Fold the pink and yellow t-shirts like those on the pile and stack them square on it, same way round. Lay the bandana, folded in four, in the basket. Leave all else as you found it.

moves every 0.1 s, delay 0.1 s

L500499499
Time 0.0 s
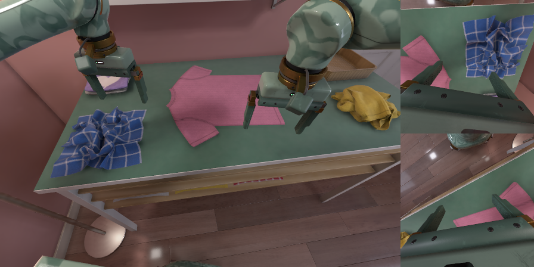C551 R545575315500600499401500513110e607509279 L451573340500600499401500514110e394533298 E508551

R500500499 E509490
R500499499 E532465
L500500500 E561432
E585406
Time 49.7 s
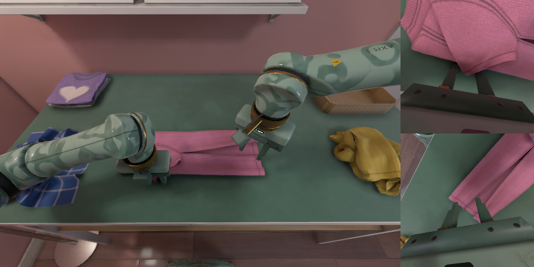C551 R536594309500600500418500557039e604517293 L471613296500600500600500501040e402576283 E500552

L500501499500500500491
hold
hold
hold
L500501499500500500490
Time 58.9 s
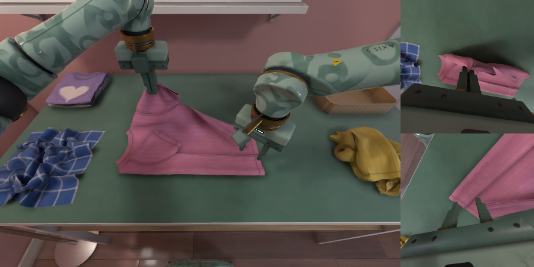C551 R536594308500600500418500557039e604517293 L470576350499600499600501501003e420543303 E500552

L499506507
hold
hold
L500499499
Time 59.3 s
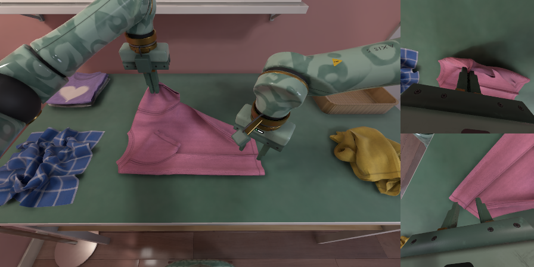C551 R536594308500600500418500557039e604517293 L469578352499600500600501501003e421544303 E500552

hold
hold
L500501496
L500503491
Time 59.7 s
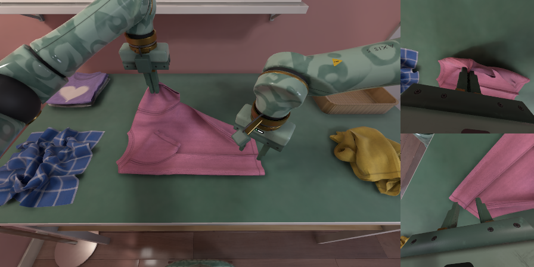C551 R536594308500600500418500557039e604517293 L469578352499600500600501501003e420544303 E500552

L500506486
L501509481500500499500
L501511478
L500511477
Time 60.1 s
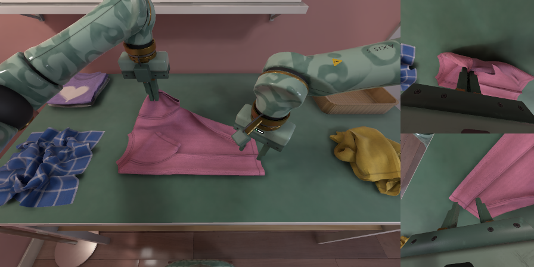C551 R537594308500600500418500557039e604517293 L470582345500600501600500501003e415547301 E500552

L500512477e489512493
L500513477
L501513478
L501513478
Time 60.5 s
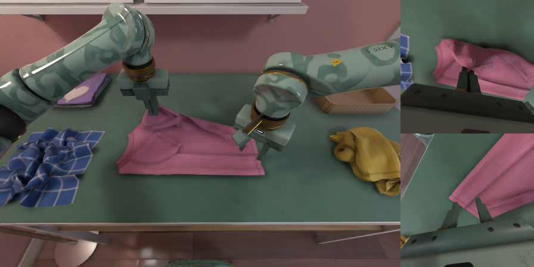C551 R536595309500600500418500557039e604517293 L470588335500600501600500501003e410552298 E500552

L501513478
L500514478
L501514479
L500515480
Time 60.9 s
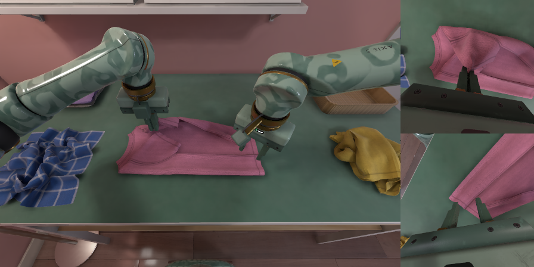C551 R537595309500600500418500557039e604517293 L470594326500600501600500501003e407556295 E500552

L500515480
L501515479
L500515480
L500516480
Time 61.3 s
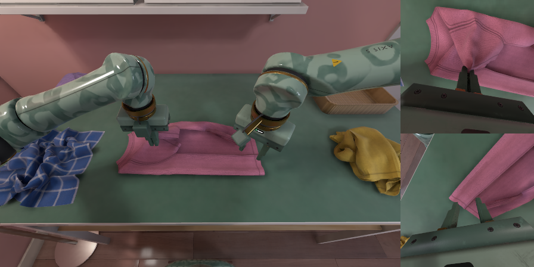C551 R536594309500600500418500557039e604517293 L470600317500600500600500501003e404561292 E500552

L500516480e496515491
L500516480
L500514483
L500510487
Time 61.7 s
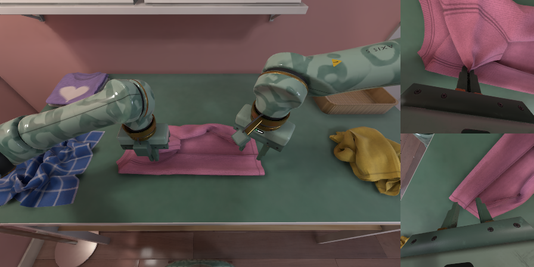C551 R537595309500600500418500557039e604517293 L470607309500600500600500501003e402567288 E500552

L501506492
L501502496
hold
hold
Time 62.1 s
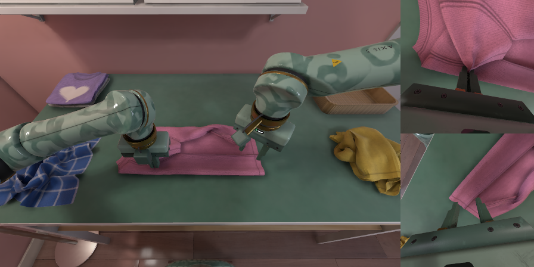C551 R536595309500600500418500557039e604517293 L470609307500600500600500501003e402568287 E500552

R500500500500499500503
R501502504500496500500
R502504508500493499500
R503507512500489499500
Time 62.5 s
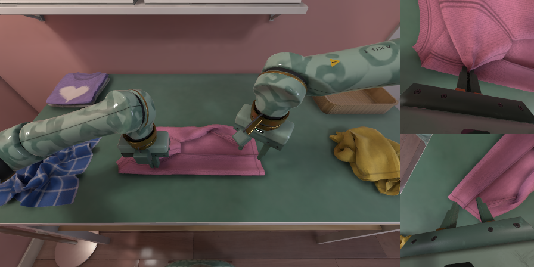C551 R537596310500600500415500552042e604518293 L470609307500600500600500501003e402568287 E500552

R504510516500486500504
R505511518500485500500
R505511518500484500503
R505511517500484500500
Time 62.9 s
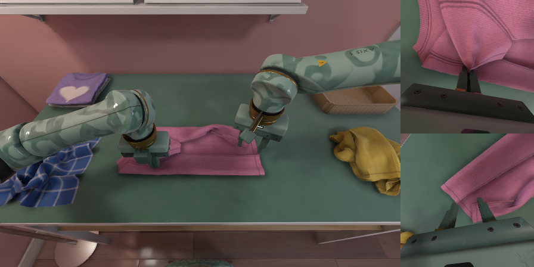C551 R539600318500600500405500532049e602520295 L470609307500600500600500501003e402568287 E500552

R504510517500485500500
R503508514500488500500
R503506510500491499500
hold
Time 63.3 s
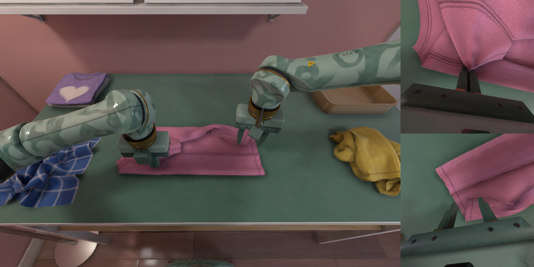C551 R540604324501600499401501514049e601522296 L470609307500600500600500501003e402568287 E500552

R500500501501499500500
hold
hold
R499502501
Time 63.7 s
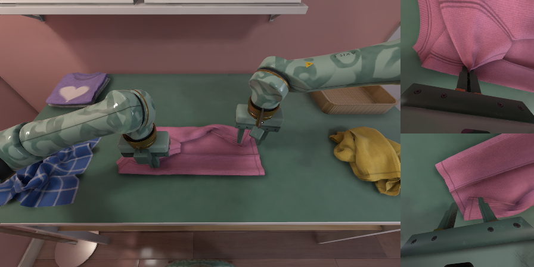C551 R540604325501600500401501513049e601522296 L470609307500600500600500501003e402568287 E500552

R497504503500500500497
R495507504
R494510504
R496512502
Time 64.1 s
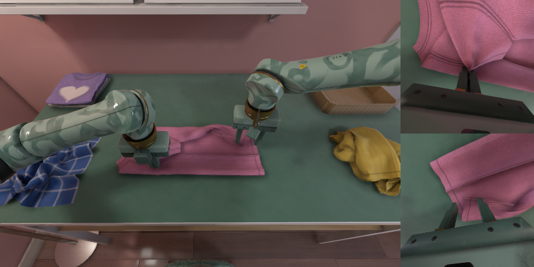C551 R538608326501600500401501513046e598524298 L470609307500600500600500501003e402568287 E500552

R497512501500500501500
R498509501
R499507500
hold
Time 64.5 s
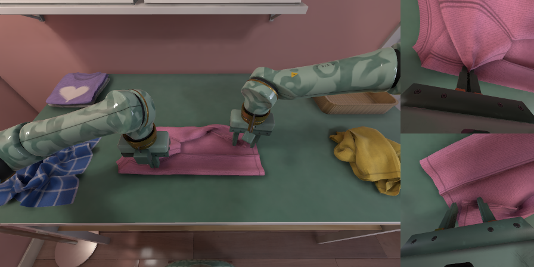C551 R538612327500600500401500513046e597527299 L470609307500600500600500501003e402568287 E500552

R500501499
hold
R500500499500500500484
hold
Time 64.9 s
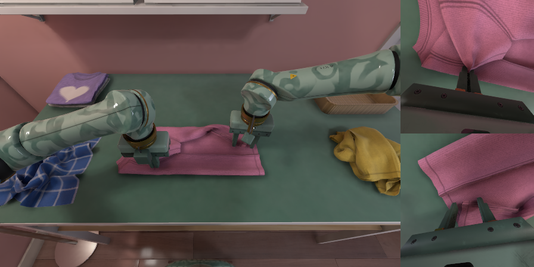C551 R538612327500600500401500513030e597527299 L470609307500600500600500501003e402568287 E500552

hold
hold
R501500500500500500490
R501499500500500500490
R500499499500500500491
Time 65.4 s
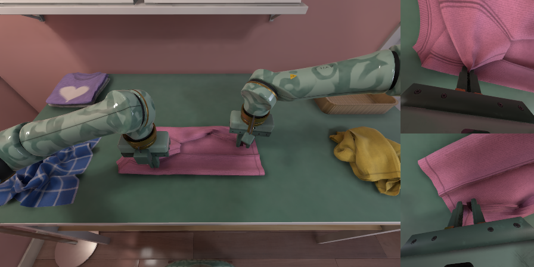C551 R538612327500600500401500513020e598527299 L470609307500600500600500501003e402568287 E500552

hold
hold
R500500500501500500503
R500500500501500500494
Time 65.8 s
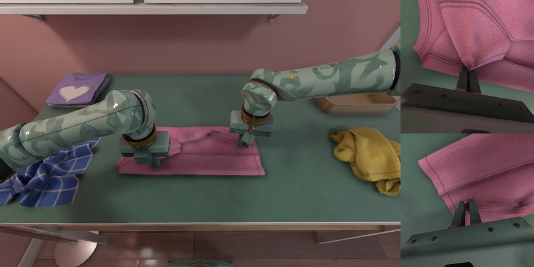C551 R538612327500600500401500513011e598527299 L470609307500600500600500501003e402568287 E500552

R500500499500500500493
R500499499500500500494
hold
R500500500
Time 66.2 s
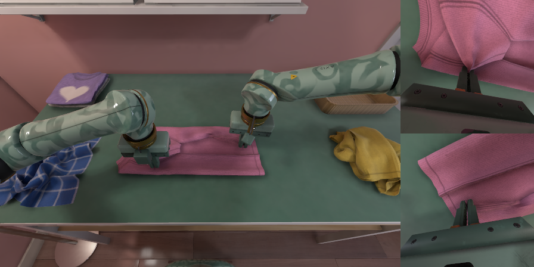C551 R538612327500600500401499513005e598527299 L470609307500600500600500501003e402568287 E500552

hold
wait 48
R501496500500499500500
R503493502500497500500
R504489504500495499500
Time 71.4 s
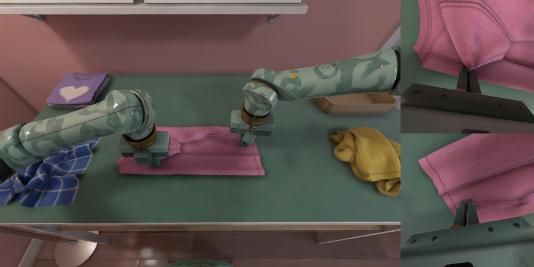C551 R538611327499600500401499511005e598526298 L470609307500600500600500501003e402568287 E500552

R505487506499494499500
R505487507499493500500
R506488509500493500500
R506489511500493500500
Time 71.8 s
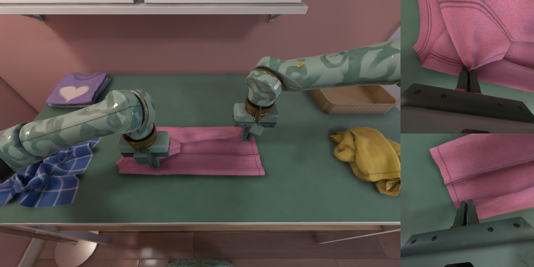C551 R541605331500600500400500500005e599523297 L470609307500600500600500501003e402568287 E500552

R506491512500493499500
R505493513500493499500
R505495514500494500500
R505495514500495500500
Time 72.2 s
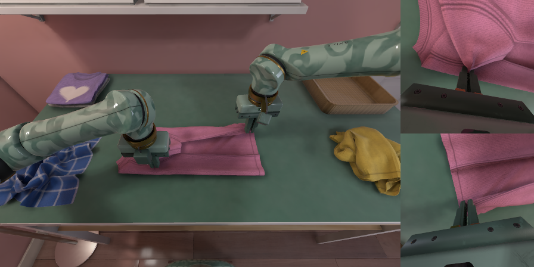C551 R543603336500600499400500491005e598521298 L470609307500600500600500501003e402568287 E500552

R505496514500495500500
R504496515500494500500
R504497513500494500500
R504500506501493500500
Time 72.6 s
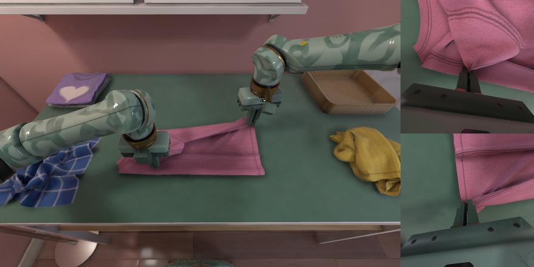C551 R545601342500600499402500483005e596521298 L470609307500600500600500501003e402568287 E500552

R504504497501492500500
R503507490501493500500
R501508487500496500500
R500509487500497500500
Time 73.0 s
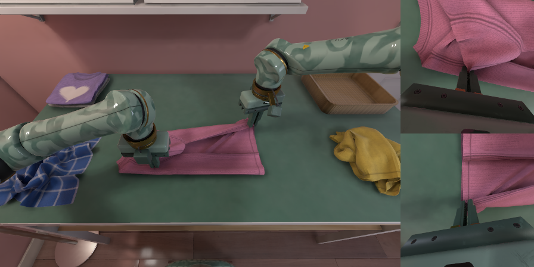C551 R546604340500600500404500473005e598522298 L470609307500600500600500501003e402568287 E500552

R500510487500497500500
R501510487
R500510488500498500500
R500508490
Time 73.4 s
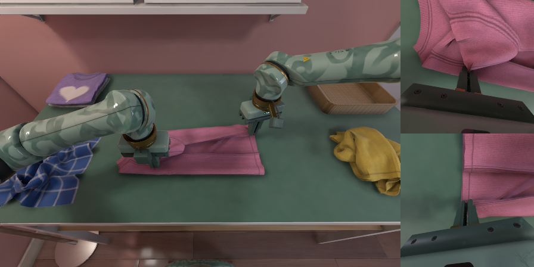C551 R546609334500600500405500470005e600524297 L470609307500600500600500501003e402568287 E500552

R500505492
R500503496
hold
hold
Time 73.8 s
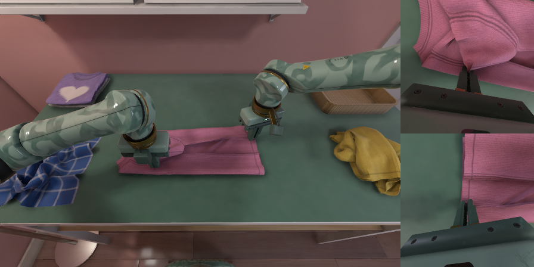C551 R546611332500600500405500469005e601525297 L470609307500600500600500501003e402568287 E500552

hold
R500499499500499500531 L500500499500500500537
hold
hold
hold
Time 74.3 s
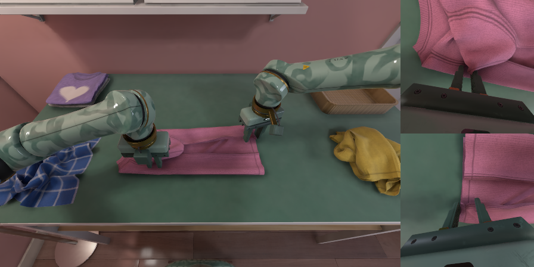C551 R546610332500600500405500469036e601525297 L470609307500600500600500501040e402568287 E500552

hold
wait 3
R500492500500501500503 L500492500
R500484500500502500504 L499483500
R499476498500504500500 L498475502
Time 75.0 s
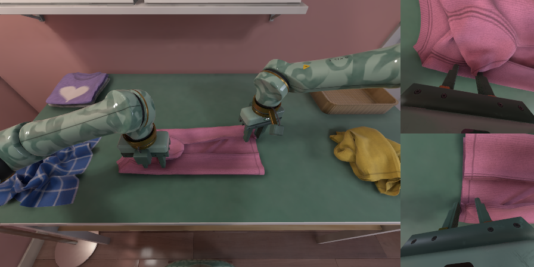C551 R546608333500600500405500469040e601523296 L470607307500600500600500501040e401565288 E500552

R497471494500506500500 L496471506
R494472487500507500500 L492473514
R492477479500507500500 L488478522
R490482475500507500500 L485484528
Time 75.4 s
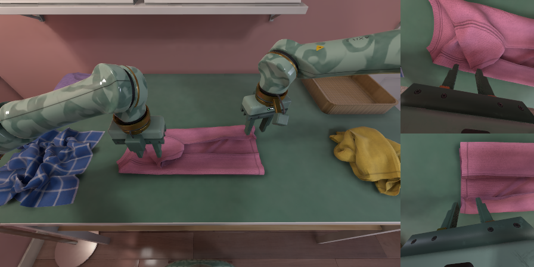C551 R544596327500600500402500479040e603517294 L467595313500600500600500501040e400556291 E500552

R488485475500506500500 L485488530e499497501
R485488476499506500500 L484492530
R482491476499506500500 L483495530
R478492477500506500500 L482496531
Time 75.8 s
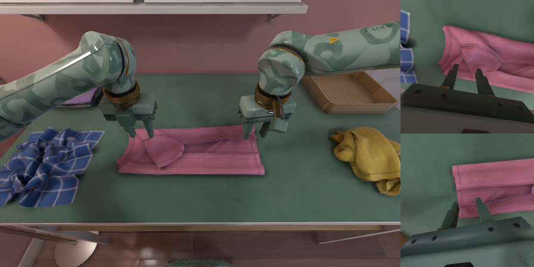C551 R538591318500600500401500488040e602513293 L461591325500600499600500501040e399554291 E500552

R476494478500506500500 L483497530
R475495479499506500500 L483498530
R475496480499505500500 L483499529
R479497484500503500500 L486499524
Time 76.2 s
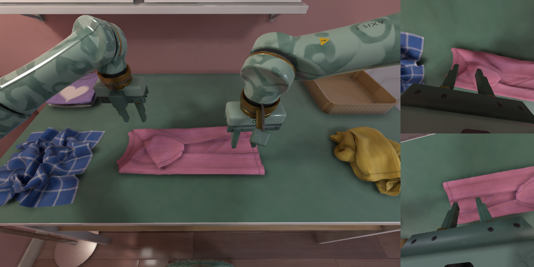C551 R528588309501600500400501497040e595512296 L453590338500600499600500501040e401554292 E500552

R484498488500502501500 L490499517
R492499494 L495500509
R498500498500501500500
hold
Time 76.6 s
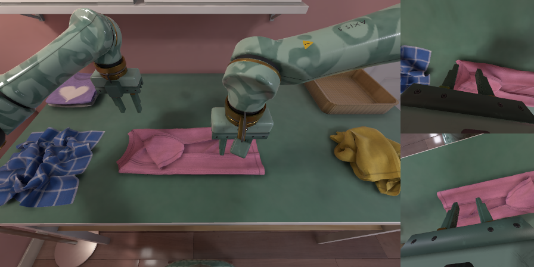C551 R522588305500600500400500499040e591511298 L450590344500600500600500501040e402555293 E500552

hold
B500501500
B499508500
B497520501
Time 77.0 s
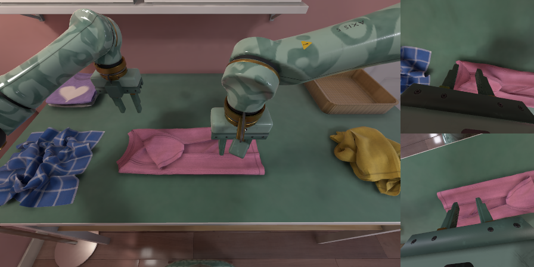C551 R522588305500600500400500500040e590511298 L450590344500600500600500501040e401555293 E500552

B496532502
B495538503
B495536502
B497528501
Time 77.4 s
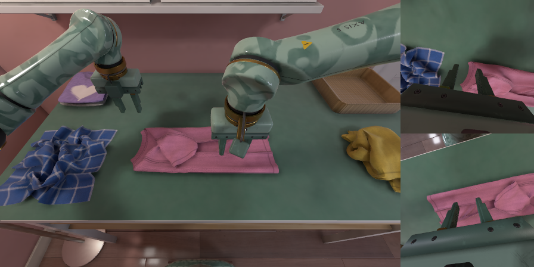C551 R523588305501600500400501500040e590511297 L450590344500600500600500501040e401555293 E500552

B498514501
hold
hold
hold
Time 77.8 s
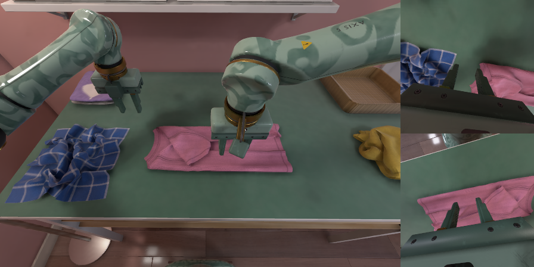C551 R522588305501600500400501500040e591511298 L450590344500600500600500501040e402555293 E500552

hold
hold
hold
hold
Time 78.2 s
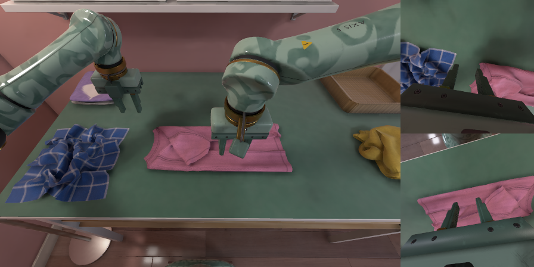C551 R522588305501600500400501500040e591511298 L450590344500600500600500501040e402555293 E500552

hold
R492500500 L501501499
R484501500 L504502499
R475503500 L506503499
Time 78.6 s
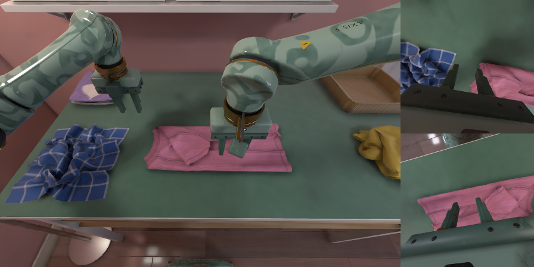C551 R519588305501600500400501500040e588512299 L451591344500600500600500501040e403555293 E500552

R468504500 L506504499500500500497
R465505501 L507505499500500500497
R464505501500500501497 L508505499
R465505501 L508505499
